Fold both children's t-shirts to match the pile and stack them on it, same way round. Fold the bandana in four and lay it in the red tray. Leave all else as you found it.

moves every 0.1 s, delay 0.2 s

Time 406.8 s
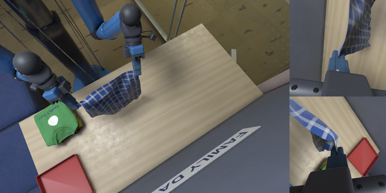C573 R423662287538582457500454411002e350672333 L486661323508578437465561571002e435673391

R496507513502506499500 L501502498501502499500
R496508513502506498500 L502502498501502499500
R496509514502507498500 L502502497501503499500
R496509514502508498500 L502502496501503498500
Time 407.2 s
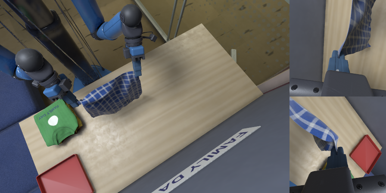C573 R422664290537582456493456411002e347673335 L486661322508578438467561572002e436673390

R496510513502508498500 L503503496501503498500
R496511512503509498500 L503504495501503499500
R496511512503510498500 L503505495501503499500
R497511511503510498500 L503505494501504498500
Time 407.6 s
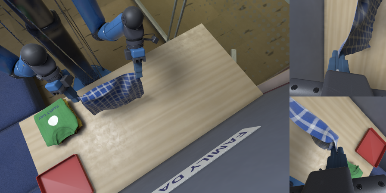C573 R421667295535582454483458411002e342673337 L487662321507579439471560574002e437673389

R498511509502510498500 L503505494501504498500
R498511508503511498500 L504505494501504498500
R498512507503511497500 L504506493501504498500
R499512505503511497500 L504507492501504498500
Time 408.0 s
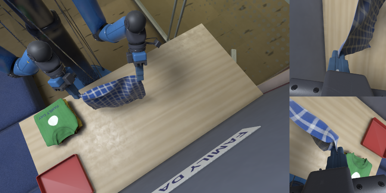C573 R419673301530583452466463414002e339673338 L489664318505580440477560577002e439672388

R499512502503508498500 L505507492502503499500
R500512498503505500500 L505507492
R501511494503503501500 L504509490502500500500
R503510490504502501500 L503511489503500500500
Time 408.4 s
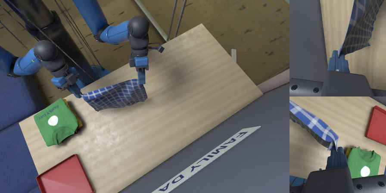C573 R419678303525584452452468418002e338673338 L491667315504581441483558579002e441672386

R503511487504501501500 L502512487503500500500
R503512484503501501500 L502513486502500500500
R503512483503501501500 L502513486502500500500
R504512483503501501500 L502514486502500500500
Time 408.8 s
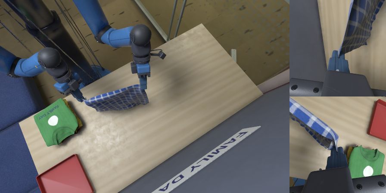C573 R420682299522587456450472418002e340673338 L492671310503583445483555582002e442671383

R504513484504501501500 L503515485503500500500
R503515485504501501500 L503515485503500500500
R503516485504501501500 L503516485503499500500
R503517485504501502500 L503517485503499500500
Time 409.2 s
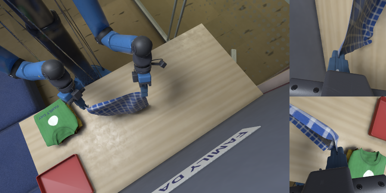C573 R421688291520590460449475418002e342673336 L493677303503585448483552584002e443671381

R503517484504501502500 L503518485503500500500
R503518484504500501500 L504518484502500500500
R503518484504500501500 L504518484502500501500
R503517485503501502500 L503518484503500500500
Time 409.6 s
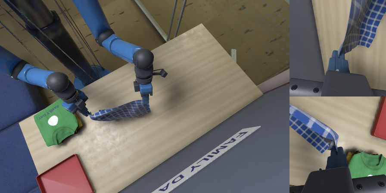C573 R422694285517592465448478417002e346673334 L495683297504587451482548586002e445670377

R503517485503501502500 L503517485503500500500
R503516485503501501500 L503517486503500500500
R503515485503501501500 L503515485502500500500
R503514485503500501500 L503515486502500500500
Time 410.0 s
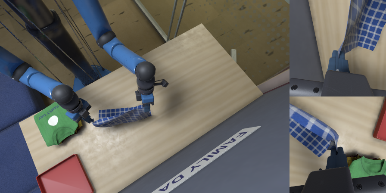C573 R424701278515594470448482416002e349672331 L496691290503589455482545588002e447668373

R503514486503500501500 L503514486502500500500
R503514487502500501500 L503514486502500500500
R503513487502500501500 L503514487502499500500
R502513487502501501500 L503513488502499500500
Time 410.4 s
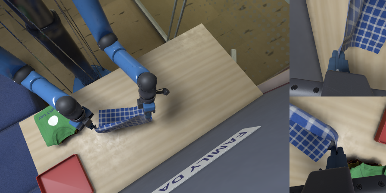C573 R425709271513596476448485416002e353671328 L498699282503591459482541589002e449666368

R503512488502501501500 L502512488
R502512488502500501500 L502512488502500500500
R502511488502500501500 L503511489
R502510489502500501500 L503510489501500500500
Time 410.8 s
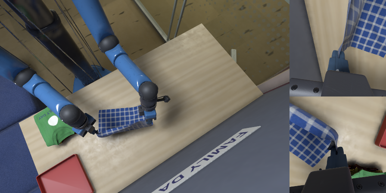C573 R427714265511597479448487416002e356670324 L499705277503592461481539590002e451664363

R503509490502500501500 L502510490501500500500
R502509491502501500500 L501509491502500500500
R502508491502501500500 L501509491
R501508492 L502508492501500500500
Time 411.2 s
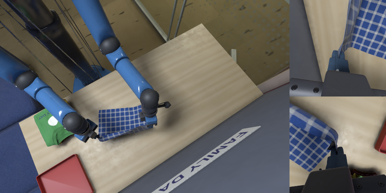C573 R428719260509598482448489415002e360668320 L500709272503593463481537591002e453661359

R501507493501500501500 L502507493501500500500
R501506494 L501506494501500500500
R501504496 L501504497
hold
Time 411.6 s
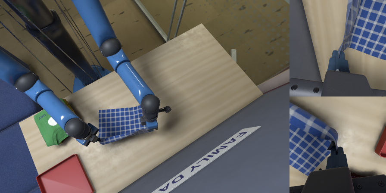C573 R428722257508598484447490416002e362667317 L501712268503594465481535592002e455658355

hold
hold
hold
hold
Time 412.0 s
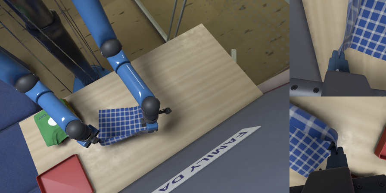C573 R429723255508598484447490415002e363666316 L501713267503594465481534592002e455658354

hold
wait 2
R500501501 L501502500500501501500
R501502502501501500500 L502504500
R501502503 L503504500500501500500
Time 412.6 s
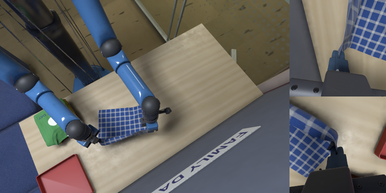C573 R429723255508598484447490415002e363666316 L501713267503594466481534592002e455658354

R501502503501502500500 L503505501500502500500
R500503504 L503506501499502500500
R500503505500502500500 L503506501499502500500
R501502505500502500500 L503506502499502500500
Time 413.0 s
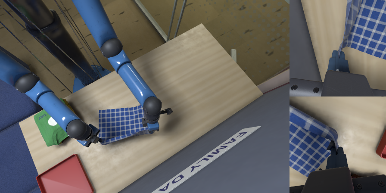C573 R429724256507599485446491416002e363666316 L502715267501594466482534592002e456657353

R501502505501502501500 L504505502499502499500
R500503506501502501500 L505506503499502499500
R500504507501502500500 L505506503499503500500
R500504507501502500500 L504506503
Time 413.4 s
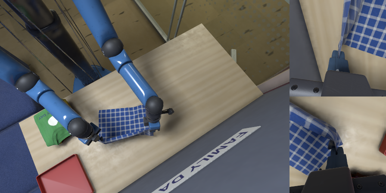C573 R429724258506599485444492418002e363666317 L504717268500593464485536592002e457657354

R500503508 L504506504499501500500
R499503509 L503506506498501500500
R498503510501501501500 L502505509498500500500
R498503512 L501505512497500500500
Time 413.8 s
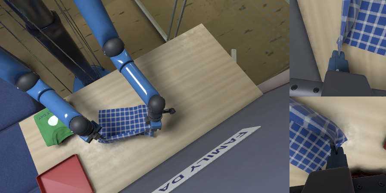C573 R430725262506599486442492419002e363667318 L506720269499593462488537592002e458657355

R498503513 L500505514
R498503513 L499505516498500499500
R497503513501500501500 L498505516497500500500
R497503514 L497505517497500500500
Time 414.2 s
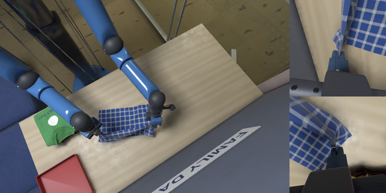C573 R429726267505599487442493419002e361668321 L506722274499591459488540591002e457660360

R498503514 L497505518498500500500
R498504514501501500500 L497507518498500500500
R497505513 L498507517498500500500
R498505513501500501500 L498508515497500500500
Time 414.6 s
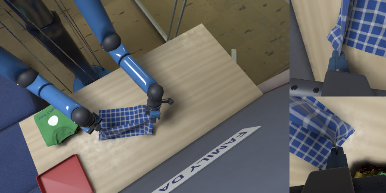C573 R429727273505599488442493419002e359669323 L505724281499590456488544589002e453665367

R498506513 L499509513497501499500
R498508512 L499510513497501500500
R498509511501500500500 L498510513497500500500
R498510511 L498511513497500500500
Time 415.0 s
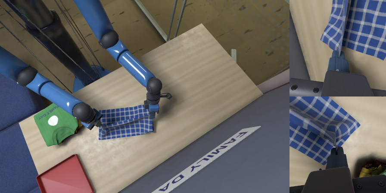C573 R428729278504599489442494419002e357670326 L504727287499588453488547588002e449668373

R497511511 L498512513497500500500
R497511511 L499512512497500500500
R498511510 L499512511497500499500
R499511509501501500500 L499511509497500499500
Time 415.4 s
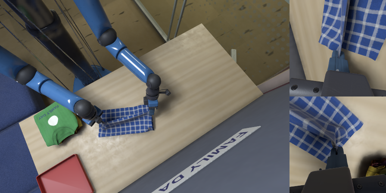C573 R427733283504599490442494419002e355671328 L503732294499586448489551585002e446669378

R498510508 L499511509497500500500
R498510507 L499511508497500500500
R499510507501500501500 L499511507497500500500
R499510506 L500510506
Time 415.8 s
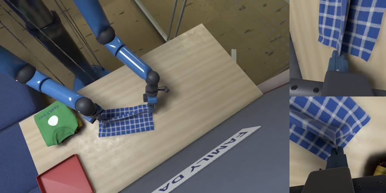C573 R427738287504599491441495419002e354671329 L502737298499583444489555583002e444671382

R499509505 L500509505498501500500
R499509504 L499509504498501500500
R499509504 L499509504498500499500
R499508504501500500500 L500508504498500499500
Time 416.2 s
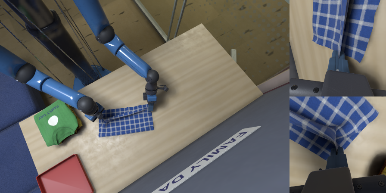C573 R427742290503600492441495419002e354671330 L502741301499581441489558581002e443671383

R499507503 L500506503498500500500
L500503502
L500502501
hold
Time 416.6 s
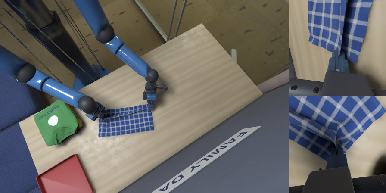C573 R426745292504600492442496419002e354671330 L502744302499579439490561579002e443671384

hold
R499501500500501500514 L500499500500500500510
R499501500500501500528 L500498500500500500511
hold
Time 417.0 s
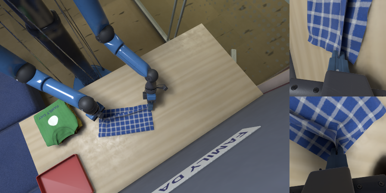C573 R426745292504600492442496419002e354671330 L502745302499579439490561579002e443671384

L501499500
R498501502 L503499501
R497500504 L506500501
R496500504 L507501501
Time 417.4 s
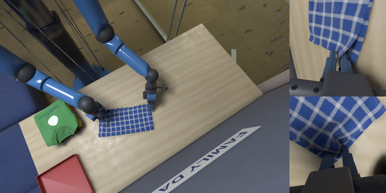C573 R426745292503600492441496419029e353671330 L502744302499579439490561579013e443671384

R495500504 L507501502
R494501505 L507500503
R495501505 L508499502
R495500504 L507500502
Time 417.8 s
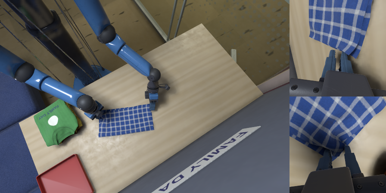C573 R424745294503600492441496419030e351672331 L505744303499579439490561579013e445671383

R495500503500499501503 L507501502
R496500501 L506500502
R497498500500498500500 L505499502500500500503
R497495498500496500500 L503499501501499500500
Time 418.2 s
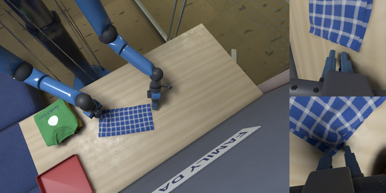C573 R422745295503600492442495419030e349672333 L509743304499579439490561579013e447670382

R497490497500495501503 L501498501501498501505
R497485496500494502500 L499495501502496502500
R497482496500493502500 L499493502504495503503
R498480495500492501500 L498490502504495504500
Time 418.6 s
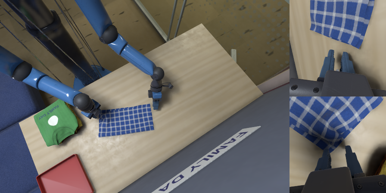C573 R421741294502600493447495415034e348672333 L510742304499580440487560579018e448670382

R499480495500492501500 L497487503504494504503
R500483495500492501503 L496484503504494504500
R501486495500491502500 L495483503504494504503
R502490496500487502500 L495483503504494504500
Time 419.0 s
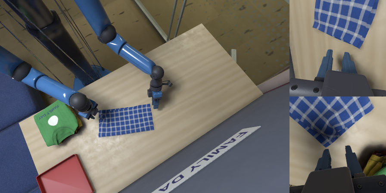C573 R420732292501600493457494410037e348672333 L509737305500583445477554581024e446670383

R503493496500484501500 L495484504504494504503
R504494496500482501500 L495487504504494504500
R504494495500481501500 L495489504504493504500
R505494495500481501500 L495491503503491504500
